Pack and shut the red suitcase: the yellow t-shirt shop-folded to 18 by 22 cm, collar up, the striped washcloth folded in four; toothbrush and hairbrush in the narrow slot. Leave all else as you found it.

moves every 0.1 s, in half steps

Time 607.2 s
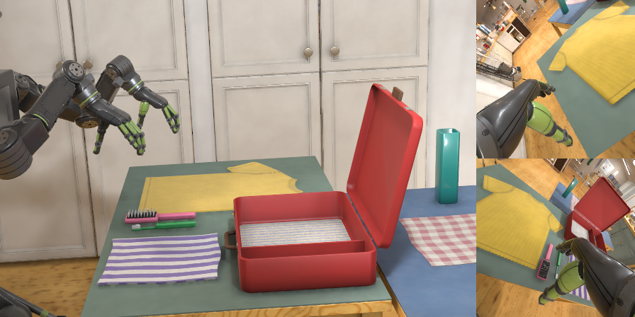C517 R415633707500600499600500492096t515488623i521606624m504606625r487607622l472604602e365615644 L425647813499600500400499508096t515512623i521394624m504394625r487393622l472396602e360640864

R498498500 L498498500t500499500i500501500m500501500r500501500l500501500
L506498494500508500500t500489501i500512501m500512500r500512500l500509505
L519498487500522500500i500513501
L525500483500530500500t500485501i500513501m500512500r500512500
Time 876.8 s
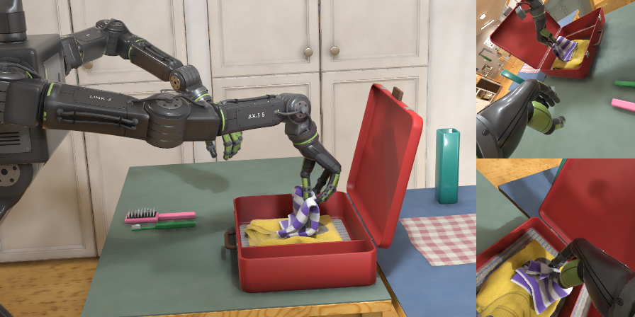C517 R535650650475597498594524524003t510532625i522548625m506553627r487549622l473549609e459591604 L479642719507600500422506562030t515476624i521431625m504430625r488430622l472428609e401568779

R507514497501502494500
R509514498499502494500
R508512500500500492500
R509512498501500492500
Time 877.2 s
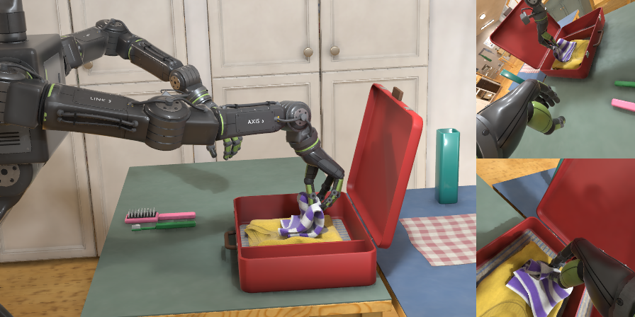C517 R538653650480598499595519524003t510532625i522548625m506553628r487549622l473549609e459592605 L479642719507600500422506562030t515476624i521431625m504430625r488430622l472428609e401568779

R507514497501502492500
R504514499499502494500e496498509
R502512498499500494500e501496506
R504508499501500492500
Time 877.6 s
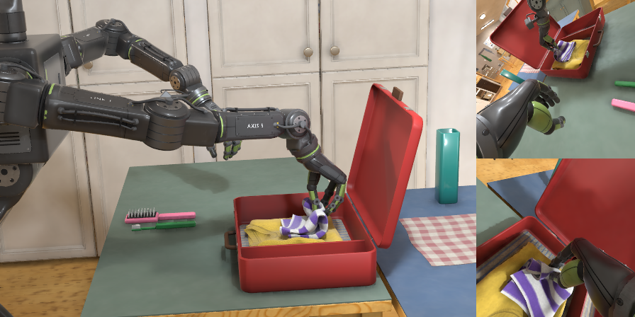C517 R540656650485599499596515523003t510532625i522548625m506553628r487549622l473549609e459593606 L479642719507600500422506562030t515476624i521431625m504430625r488430622l472428609e401568779

R502510498501500492500
R503512496501500492500
R503512496501500494500
R502512498501500494500
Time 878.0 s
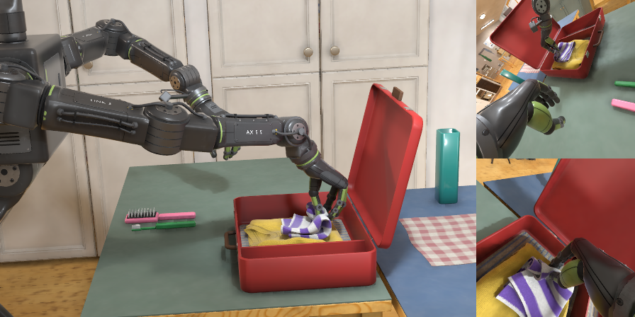C517 R542660650490600500597510523003t510532625i522548625m506553628r487549622l473549609e458595605 L479642719507600500422506562030t515476624i521431625m504430625r488430622l472428609e401568779

R502510500499500494500
R500506498
R498500498500500498500
hold
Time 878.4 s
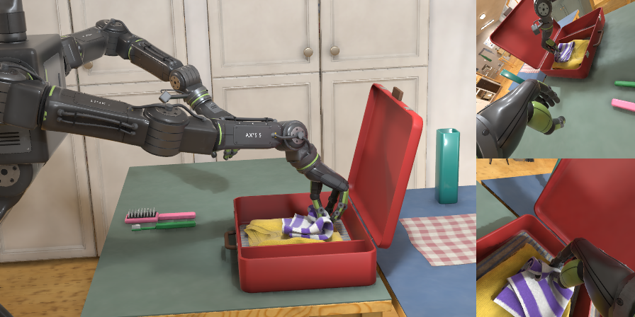C517 R542661650493600499597507523003t510533625i522548625m506553628r487549622l473549609e458596606 L479642719507600500422506562030t515476624i521431625m504430625r488430622l472428609e401568779

hold
hold
hold
R494496497
hold
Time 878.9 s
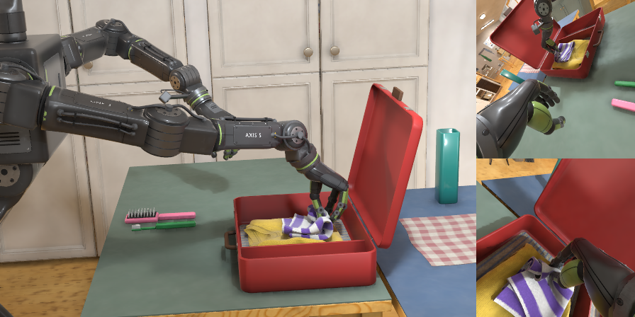C517 R542661650493600499597507523003t510533625i522548625m506553628r487549622l473549609e458596605 L479642719507600500422506562030t515476624i521431625m504430625r488430622l472428609e401568779

hold
hold
R500496498501504496500
R502498498501506492500
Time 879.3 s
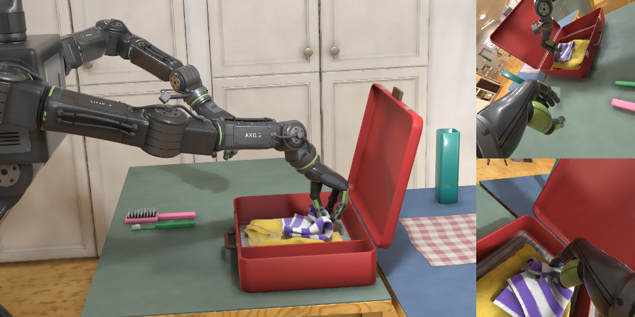C517 R543661650495600500597505522003t510533625i522548625m506553628r487549622l473549609e458596604 L479642719507600500422506562030t515476624i521431625m504430625r488430622l472428609e401568779

R503498496500508490500
R501498496500508490500
R502498498502506490500
R502500498502506490500
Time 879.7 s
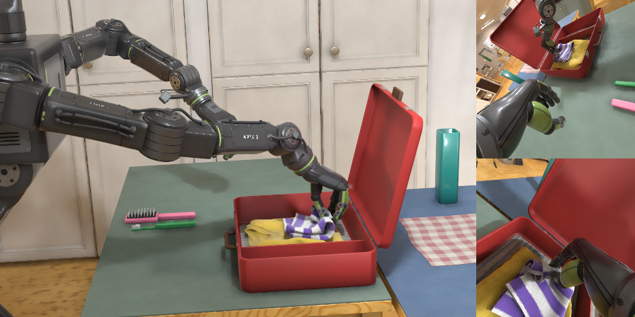C517 R544662650502600500599498517003t509533625i522548625m506554628r487549622l473549609e458597601 L479642719507600500422506562030t515476624i521431625m504430625r488430622l472428609e401568779

R502498500502506490500
R502498498500506492500
hold
R498498498500502498500
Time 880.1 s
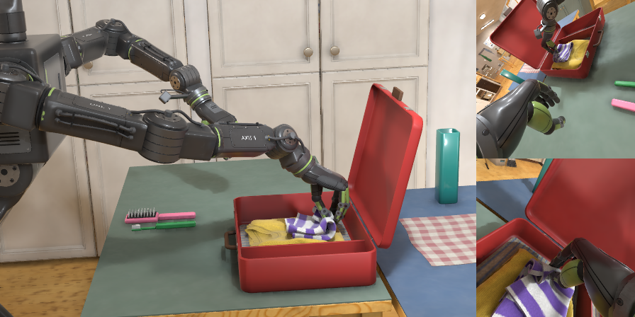C517 R545662650507600500599493513003t509533625i522548625m506554628r487549622l473549609e458598601 L479642719507600500422506562030t515476624i521431625m504430625r488430622l472428609e401568779

hold
hold
Rt510541481l500501500
R494496497t509530488i498488494m499490493r500503500l499505500
R494496497500500498500t507510497i499507501m498505499r500510500l497514501
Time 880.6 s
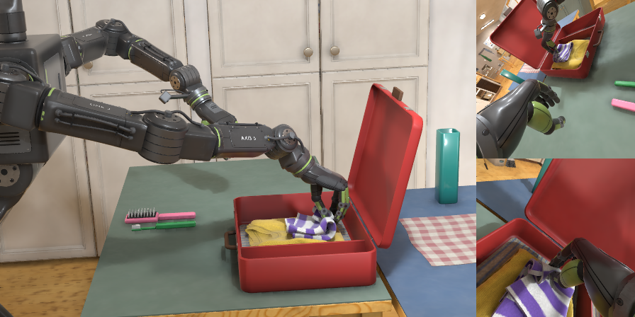C517 R545662650507600500599493513003t509534624i524549625m505555628r487551623l472551609e458598600 L479642719507600500422506562030t515476624i521431625m504430625r488430622l472428609e401568779

R494496499t506494500i500516501m499509497r500514500l500518500
R494498497t506492500i497520501m499513499r501515499l500513500
R494498497500500498500t505489500i497516498m500510497r500511499
R494496499t502494500i498507499m500506499l501505499
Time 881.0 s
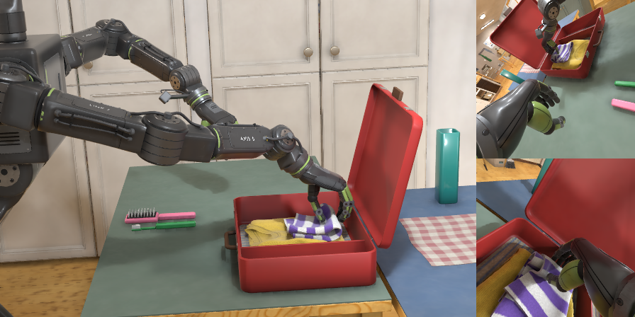C517 R544662650508600501599492513025t515527624i522568626m504567626r488566622l472566610e458598599 L479642719507600500422506562030t515476624i521431625m504430625r488430622l472428609e401568779

R494496499t500499500i499500499m500501499r500502500
Rt499501500i500497500m500499500
Rt499506499i501500500r500497500l500498500
Rt500511498i500498499m500498499
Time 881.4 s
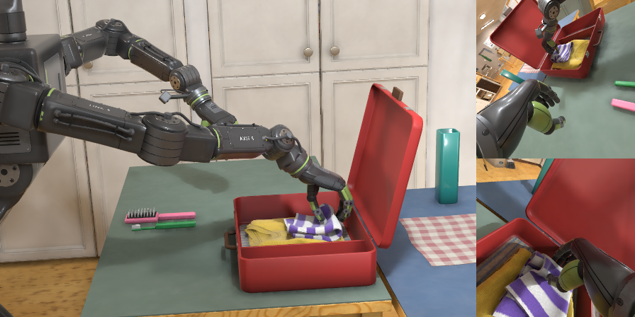C517 R544661650508600501599492513025t515528624i521569625m504568625r488567622l473569609e458599598 L479642719507600500422506562030t515476624i521431625m504430625r488430622l472428609e401568779

Rt501514497i500496499m500498499
Rt501510498
Rt500504499i500498500r500499500l500499500
R496492497t500498501i500500501r500498500l500498500
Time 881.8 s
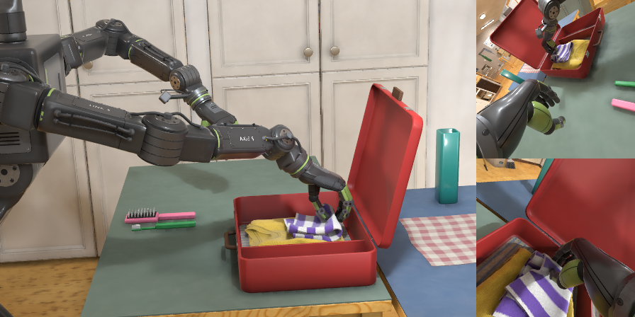C517 R544661650508600501599492513012t516538622i521565624m504566624r487565621l472567609e458599598 L479642719507600500422506562030t515476624i521431625m504430625r488430622l472428609e401568779

R496482497500500498500t499496502i500501501m500499501
R498474498t499495502r500498500l500498500
R498472498500498498500r500498500l500498500
R498472498t500499500m500499500r500497500l500497500
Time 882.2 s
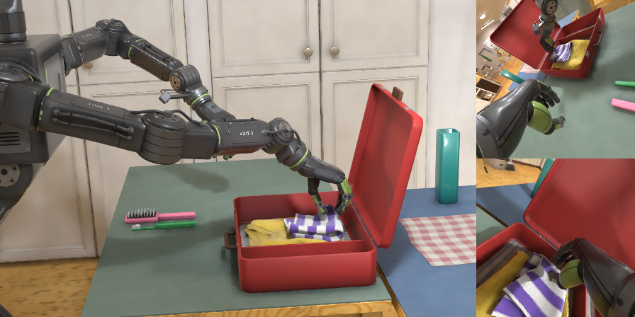C517 R544657650510600501599490513017t515534624i521566625m504566625r487563621l472565609e458597596 L479642719507600500422506562030t515476624i521431625m504430625r488430622l472428609e401568779

R498474498500498498500t500492500i500501500m500502500r500505500l500505500
R494476497498496498500
R488478498498494500500t500494501
R484478497500494500500e505486483
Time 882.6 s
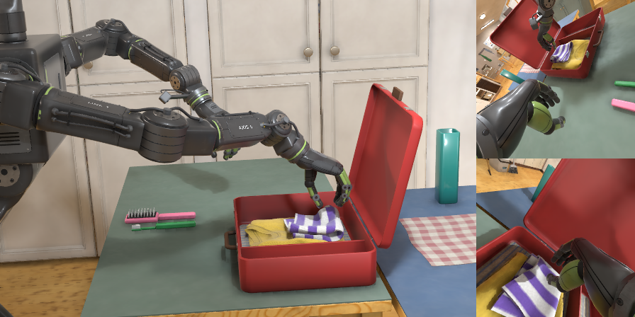C517 R543652650510599500598490517026t515526624i521567625m504567625r487567621l472569609e459595593 L479642719507600500422506562030t515476624i521431625m504430625r488430622l472428609e401568779

R484478497500494500500
R484480497500494500500
R484480497500494500500
R484478497500494500500
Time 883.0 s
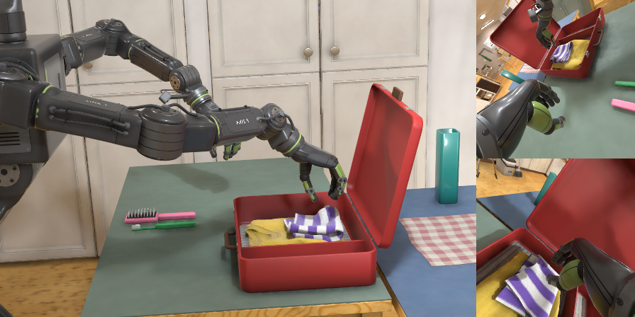C517 R540648650511599501597489521026t515526625i521567625m504567625r487568621l472569609e459593588 L479642719507600500422506562030t515476624i521431625m504430625r488430622l472428609e401568779

R484480497500494500500
R484480497500494500500
R484480497500494500500
R488484498500494500500
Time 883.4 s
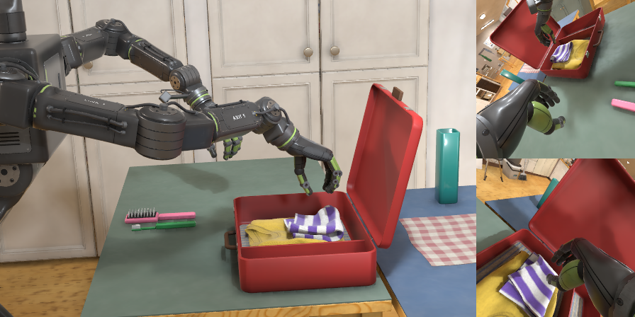C517 R537644649511599501596489526026t515526625i521567625m504567625r487568621l472569609e459591583 L479642719507600500422506562030t515476624i521431625m504430625r488430622l472428609e401568779

R494490499
hold
R498498498
hold
hold
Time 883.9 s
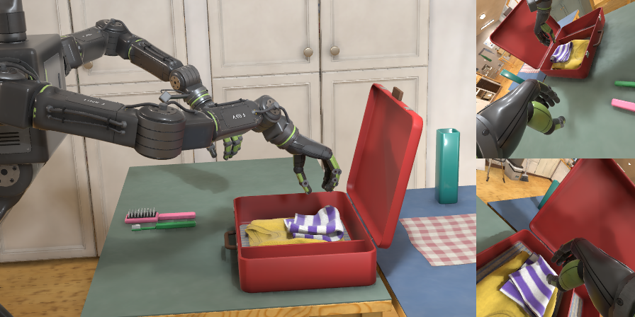C517 R537644650511599501596489527026t515526625i521567625m504567625r487568621l472569609e459591583 L479642719507600500422506562030t515476624i521431625m504430625r488430622l472428609e401568779

R473496503498488500500t500495500i500505500m500505500r500505500l500505500
R449494509496478499500
R441492509498474500500
R443494512498472502500
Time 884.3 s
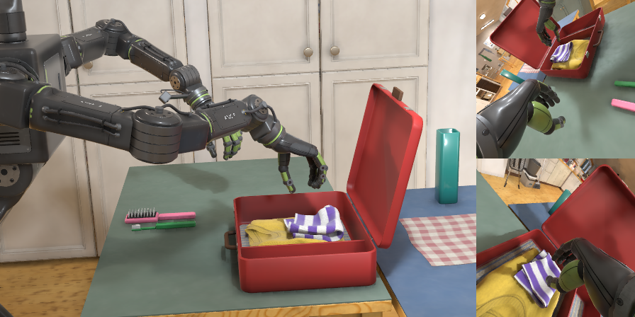C517 R529643651511599501591490539034t515522625i521572625m504572625r487572622l472574609e458591577 L479642719507600500422506562030t515476624i521431625m504430625r488430622l472428609e401568779

R443494511498472502500l500501500e497490475
R443494512498472500500
R443492510498472500500
R443494511496472501500
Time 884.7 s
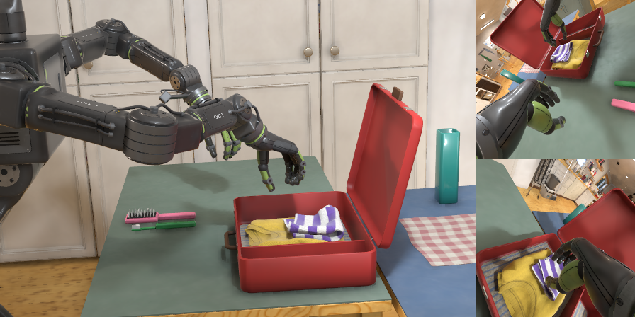C517 R515642655511599501579491560036t515521625i521572625m504572625r487573622l472575609e456590571 L479642719507600500422506562030t515476624i521431625m504430625r488430622l472428609e401568779

R443494511496474501500
R443494511498474500500
R435500518498470500500
R430506523498470502500
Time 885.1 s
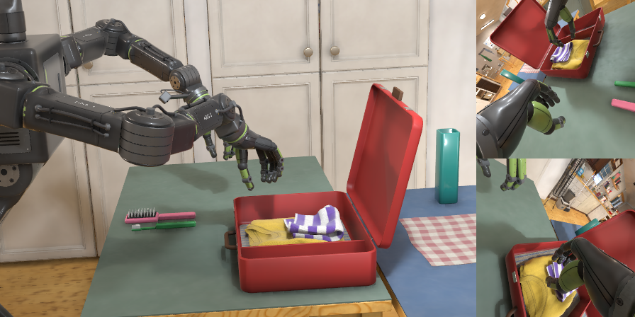C517 R504642658511599501567492574036t515521625i521572625m504572625r487573622l472575609e455590567 L479642719507600500422506562030t515476624i521431625m504430625r488430622l472428609e401568779

R428510525498470502500e500498500
R428510525498468502500
R430508525498468502500
R428510527498470502500
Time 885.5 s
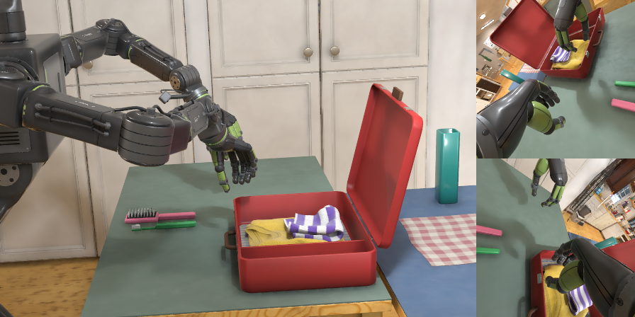C517 R487644665510600501545495589036t515521625i521572625m504572625r487573622l472575609e455590567 L479642719507600500422506562030t515476624i521431625m504430625r488430622l472428609e401568779

R428510527496470501500
R428510525496468501500
R428510525498468502500
R428512525498470502500
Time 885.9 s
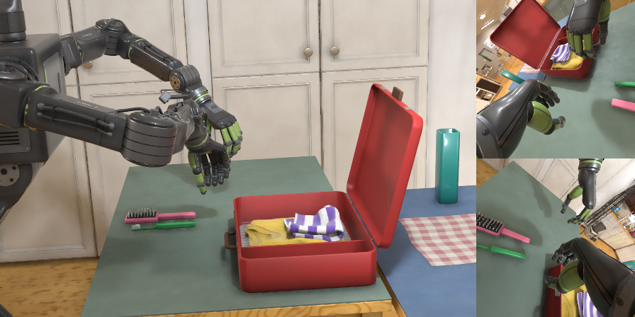C517 R471647671509600500523497597036t515521625i521572625m504572625r487573622l472575609e456591570 L479642719507600500422506562030t515476624i521431625m504430625r488430622l472428609e401568779

R434516524498474502500e506504522
R441520521498480500500e506506523
R443524520500482500500
R445524520500482500500
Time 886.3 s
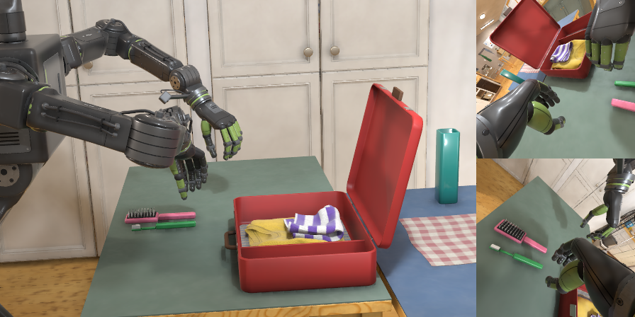C517 R458652676509600501507499600036t515521625i521572625m504572625r487573622l472575609e457593575 L479642719507600500422506562030t515476624i521431625m504430625r488430622l472428609e401568779

R445524520498482500500
R445528520498482500500
R452544515500486500500
R463554511500490500500
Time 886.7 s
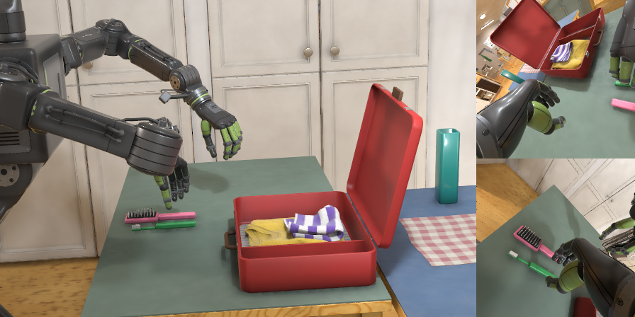C517 R448661680509600501496500600036t515521625i521572625m504572625r487573622l472575609e456599581 L479642719507600500422506562030t515476624i521431625m504430625r488430622l472428609e401568779

R478536506
hold
hold
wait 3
R500498498
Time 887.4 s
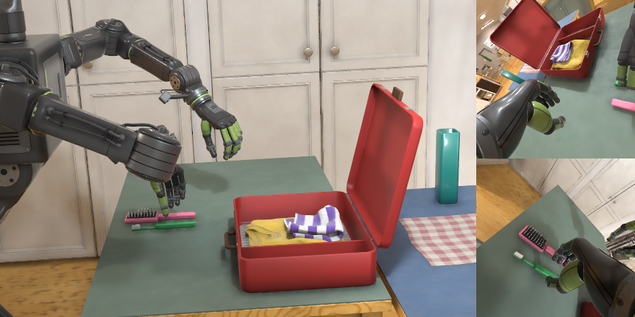C517 R446664681509600501494500600036t515521625i521572625m504572625r487573622l472575609e455602582 L479642719507600500422506562030t515476624i521431625m504430625r488430622l472428609e402568779

hold
R500498498
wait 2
R498506498500500502500
R498514498
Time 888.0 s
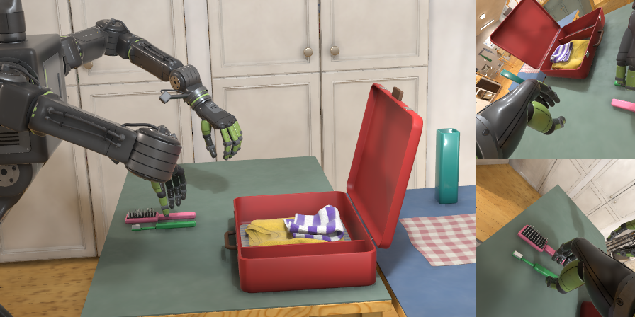C517 R447664681509600500494500600036t515521625i521572625m504572625r487573622l472575609e455602582 L479642719507600500422506562030t515476624i521431625m504430625r488430622l472428609e402568779

R498518498
R498518498
R499518496500500502500
R499516496
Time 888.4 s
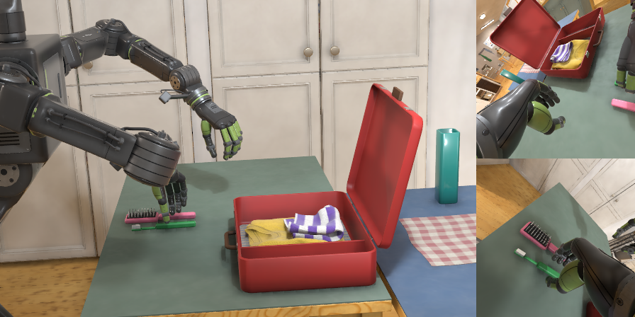C517 R447669680507600500494500600036t515521625i521572625m504572625r487573622l472575609e454604582 L479642719507600500422506562030t515476624i521431625m504430625r488430622l472428609e402568779

R498516498
R498516498
R498516498
R498514498
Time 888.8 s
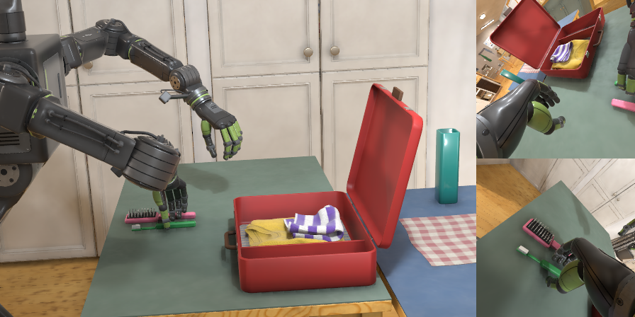C517 R447673680507600500494500600036t515521625i521572625m504572625r487573622l472575609e453606582 L479642719507600500422506562030t515476624i521431625m504430625r488430622l472428609e402568779

R498508500
hold
hold
R498498498
Rt500506500i500496500m500495500r500495500l500495500
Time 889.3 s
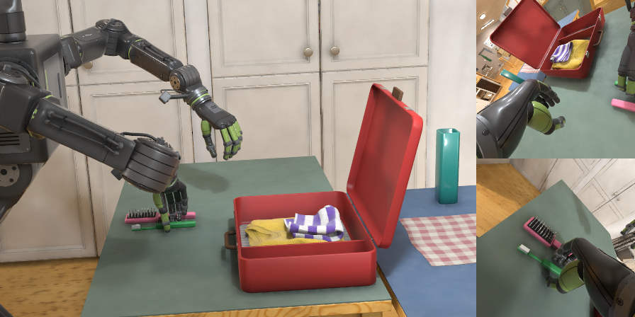C517 R446674680507600500494500600035t515522625i521572625m504572625r487573622l472575609e453607583 L479642719507600500422506562030t515476624i521431625m504430625r488430622l472428609e402568779

hold
Rt500506500i500495500m500495500r500495500l500495500
Rt500506500i500495500m500495500r500495500l500495500
Rt500505500i500495500m500495500r500495500l500495500
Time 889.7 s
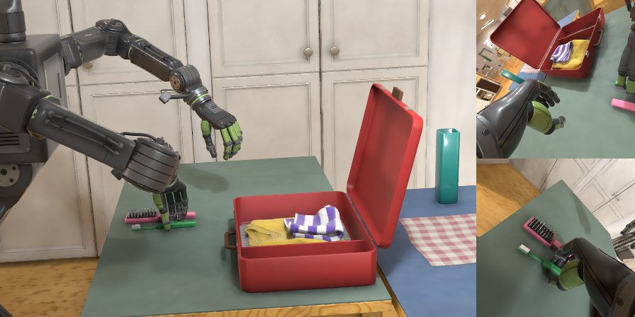C517 R446674680507600500494500600022t515529625i521566625m504566625r487566622l472568609e453607583 L479642719507600500422506562030t515476624i521431625m504430625r488430622l472428609e402568779

Rt500505500i500495500m500495500r500495500l500495500
Rt500505500i500495500m500495500r500495500l500495500
Rt500506500i500495500m500495500r500495500l500495500
Rt500504500i500495500m500495500r500495500l500495500
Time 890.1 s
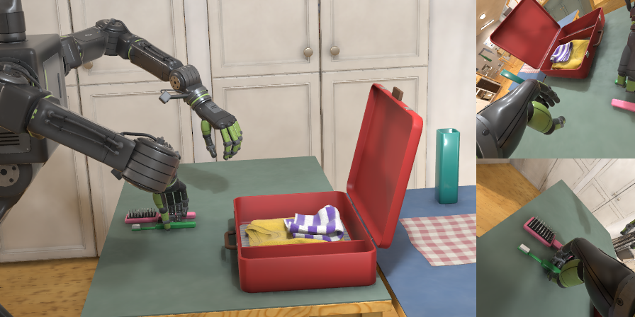C517 R447674680507600500494500600013t515532625i521561626m504560626r487560622l472562609e453607583 L479642719507600500422506562030t515476624i521431625m504430625r488430622l472428609e402568779

Rt500505498i500498499m500499499r500495500l500495500
R498492498t501512496i500496498m500498499r500498499
R498484498t502519493i500493497m500497498r500498499
R498480498t501519493i500491497r501498499
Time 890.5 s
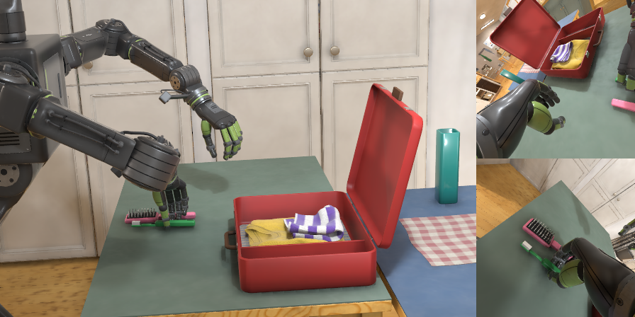C517 R446672680507600500494500600011t516534624i521561625m504560625r487558622l472558609e454606582 L479642719507600500422506562030t515476624i521431625m504430625r488430622l472428609e402568779

R498480498i500490497m500496498
R500480498t500517494m500495498e508482500
R500480498i499489496
R499480496
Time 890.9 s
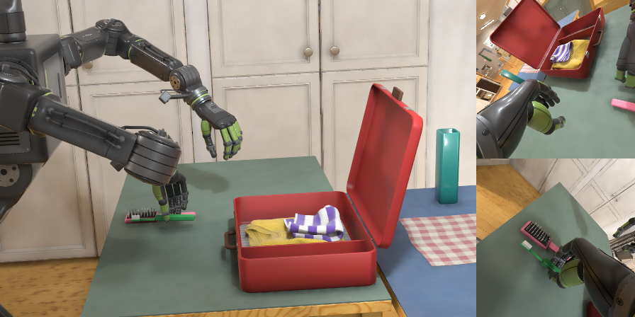C517 R447668680507600500494500600011t516535624i521561625m504560625r488558622l472558609e455603582 L479642719507600500422506562030t515476624i521431625m504430625r488430622l472428609e402568779

R501480496
R501480496
R499482496
R499482494
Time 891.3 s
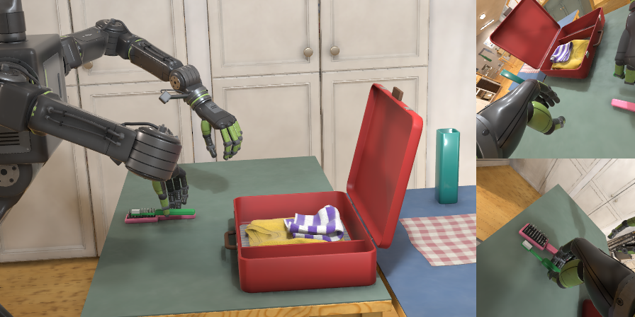C517 R447664679507600500494500600011t516535624i521561625m504560625r488558622l472558609e455601581 L479642719507600500422506562030t515476624i521431625m504430625r488430622l472428609e402568779

R501482496
R500488498
hold
Rt499517494
hold
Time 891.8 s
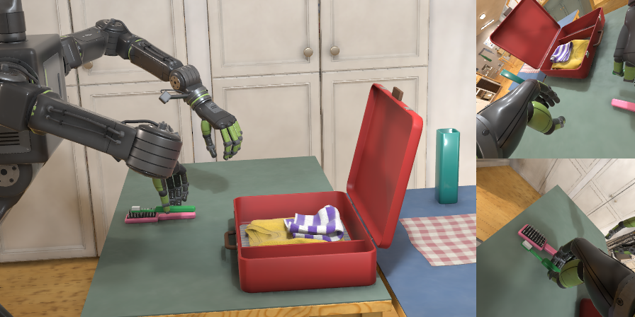C517 R447663679507600500494500600011t516535624i521561625m504560625r488558622l472558609e456600581 L479642719507600500422506562030t515476624i521431625m504430625r488430622l472428609e401568779

R499494496
R505482487
R513468476498500498500
R516460470
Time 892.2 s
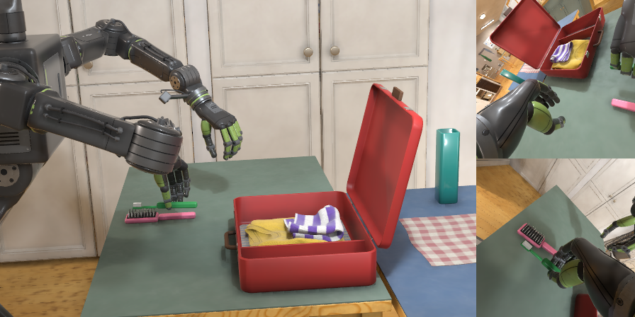C517 R449659677508600500494501600011t516535624i521561625m504560625r488558622l472557609e456597578 L479642719507600500422506562030t515476624i521431625m504430625r488430622l472428609e401568779

R516458470496500499500
R518460469496500499500
R518462469496500497500t498516495
R528470461496500497500
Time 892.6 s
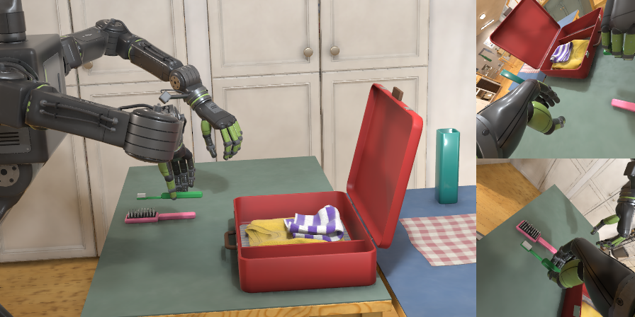C517 R454650669509600497494504600011t515534624i521561625m504560625r488558622l472557609e457590572 L479642719507600500422506562030t515476624i521431625m504430625r488430622l472428609e401568779

R538478450496500499500
R543484445494500499500
R543484445494498499500e491472464
R543484445494498499500e490470466
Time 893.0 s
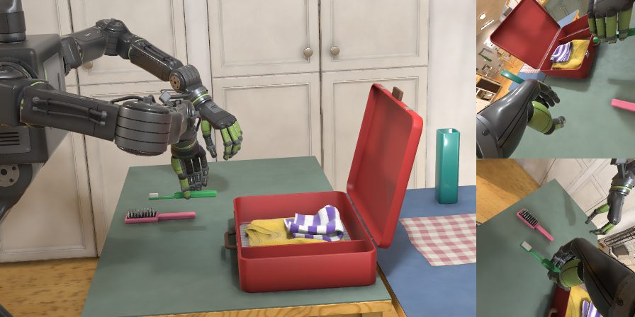C517 R464646657510599493494507600011t515534625i521560625m504560625r488558622l472557609e455584564 L479642719507600500422506562030t515476624i521431625m504430625r488430622l472428609e401568779

R543482445494500499500
R543482445494500499500
R543482445494500499500
R543484445494500499500
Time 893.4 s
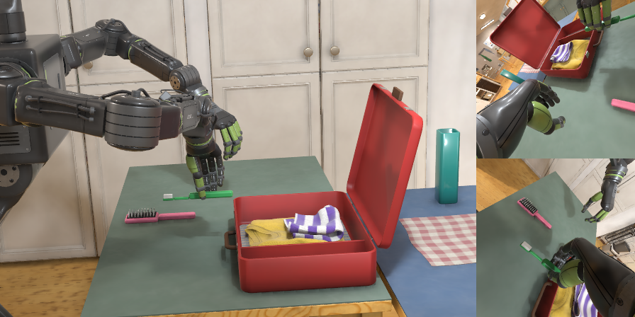C517 R474643645511599489494512599011t515534625i521560625m504560625r488558622l472557609e452580556 L479642719507600500422506562030t515476624i521431625m504430625r488430622l472428609e401569779

R543484445496500499500
R543482445494500499500
R543484445494500499500
R546490450494498499500
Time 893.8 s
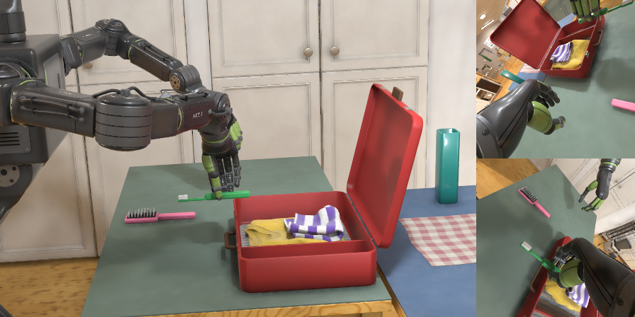C517 R483640634511598485493516599011t515534625i521560625m504560625r488558622l472557609e449578551 L479642719507600500422506562030t515476624i521431625m504430625r488430622l472428609e401568779

R550496452494498499500
R550500452494498499500e500496500
R550502452492500499500e500494500
R549500454492500499500e503496505
